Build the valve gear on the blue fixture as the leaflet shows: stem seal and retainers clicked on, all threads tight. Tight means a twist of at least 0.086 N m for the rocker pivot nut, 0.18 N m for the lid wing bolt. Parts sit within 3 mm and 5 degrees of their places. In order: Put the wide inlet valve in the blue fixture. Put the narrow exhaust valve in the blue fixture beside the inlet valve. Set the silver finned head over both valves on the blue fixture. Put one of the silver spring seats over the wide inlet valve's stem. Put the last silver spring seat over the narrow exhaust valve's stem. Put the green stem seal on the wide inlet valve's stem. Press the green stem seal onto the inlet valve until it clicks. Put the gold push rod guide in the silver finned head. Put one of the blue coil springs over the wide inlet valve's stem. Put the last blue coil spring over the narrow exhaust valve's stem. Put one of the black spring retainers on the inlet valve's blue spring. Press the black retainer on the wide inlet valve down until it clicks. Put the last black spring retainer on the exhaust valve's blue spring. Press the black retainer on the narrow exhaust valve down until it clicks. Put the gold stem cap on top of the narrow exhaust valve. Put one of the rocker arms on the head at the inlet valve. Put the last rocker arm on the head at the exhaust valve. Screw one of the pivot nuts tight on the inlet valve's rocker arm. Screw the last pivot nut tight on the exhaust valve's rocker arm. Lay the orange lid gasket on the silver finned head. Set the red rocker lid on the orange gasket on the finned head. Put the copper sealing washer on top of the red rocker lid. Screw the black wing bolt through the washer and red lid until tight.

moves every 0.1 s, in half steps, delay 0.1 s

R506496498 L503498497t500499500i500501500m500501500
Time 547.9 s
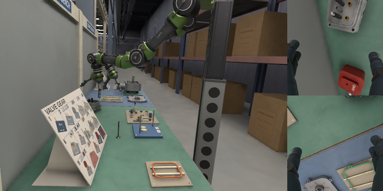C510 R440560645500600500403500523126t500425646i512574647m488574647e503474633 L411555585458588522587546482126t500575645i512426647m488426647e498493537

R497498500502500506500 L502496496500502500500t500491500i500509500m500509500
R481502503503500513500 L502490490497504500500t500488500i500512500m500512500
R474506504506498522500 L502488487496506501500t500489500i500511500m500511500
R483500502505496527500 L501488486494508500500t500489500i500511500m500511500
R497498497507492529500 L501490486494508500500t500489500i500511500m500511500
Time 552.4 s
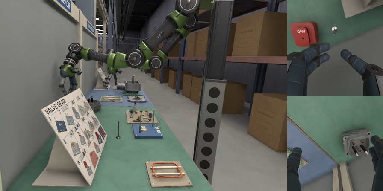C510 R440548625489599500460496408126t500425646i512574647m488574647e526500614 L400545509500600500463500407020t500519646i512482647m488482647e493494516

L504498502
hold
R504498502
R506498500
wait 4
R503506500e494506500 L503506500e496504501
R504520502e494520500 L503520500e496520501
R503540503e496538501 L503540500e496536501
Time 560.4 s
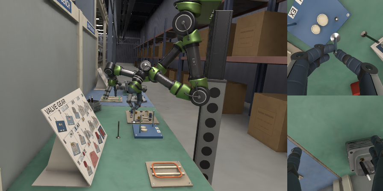C510 R441572626489599500460496408126t500425646i512574647m488574647e526524614 L496563517500600499426499433004t500508644i512492644m488482647e584536497

L561512503
hold
L510502502
hold
hold
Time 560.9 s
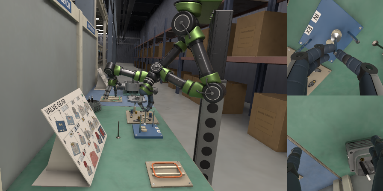C510 R440572625489599500460496408126t500425646i512574647m488574647e526524614 L509565517501600499422500438004t500508644i512492644m488482647e594529486

L504498499500502500500
hold
L503500500
hold
L500510500
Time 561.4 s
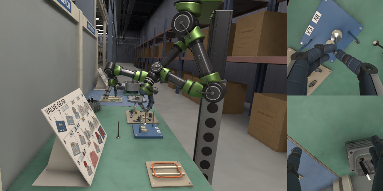C510 R441572625489599500461496408126t500425646i512574647m488574647e526524614 L509565517501600499421501438004t500508644i512492644m488482647e595529485

L497526497
L498542494
L498550494
L500544497
hold
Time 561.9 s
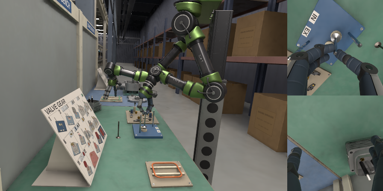C510 R440572626489599500460496408126t500425646i512574647m488574647e526524614 L509571517502600499421501438004t500508644i512492644m488482647e596528486

hold
L503502500
hold
hold
hold
hold
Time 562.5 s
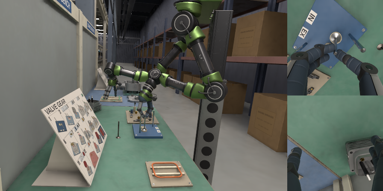C510 R440572626489599500460496408126t500425646i512574647m488574647e526524614 L509575516501600499421501438004t500508644i512492644m488482647e597528486

hold
L500500500
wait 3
Lt500498499i500503499
Lt500499500i500501500
L501492502t500501500i500499500m500499500
L501482502t500502500i500498500m500497500
L501470502t500504500i500497500m500496500
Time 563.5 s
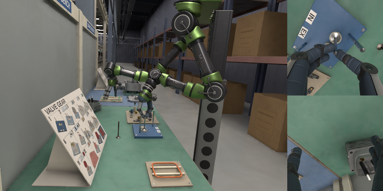C510 R440572626489599500460496408126t500425646i512574647m488574647e526524614 L508574516501600499421501438005t500508644i512491644m488482647e597528486

L503462500t500504500i500496500
L503470500t500505500i500497500m500500499
L503482500t500506501i500496502m500503500
Lt500505501i500496502
Lt500504501i500496502
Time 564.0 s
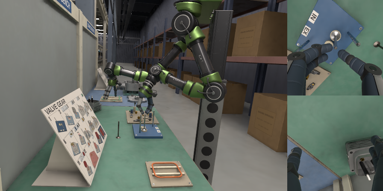C510 R440572626489599500460496408126t500425646i512574647m488574647e526524614 L508569516501600499421500438015t500515645i512486644m488480646e596529487

hold
hold
L484482506500498500500t500501500
L461466510i500499500
L422454515500494500500
L393454511500492500500
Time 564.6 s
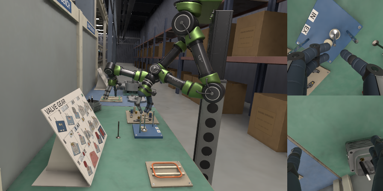C510 R441572625489599500460496408126t500425646i512574647m488574647e526524614 L506567517501600499422501438020t500519645i512483646m488482647e593531489

L373456494501490502500
L370460470501490502500
L390466429500488503500
L418472397500488503500
L455482372500488503500
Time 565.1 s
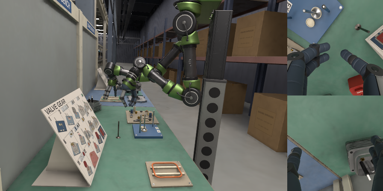C510 R440572626489599500460496408126t500425646i512574647m488574647e526524614 L482558514501600500426501433020t500519645i512482646m488482647e570540506

L485490367500490503500
L503500385498492501500
L512508413497494503500
L509508450
L509506476
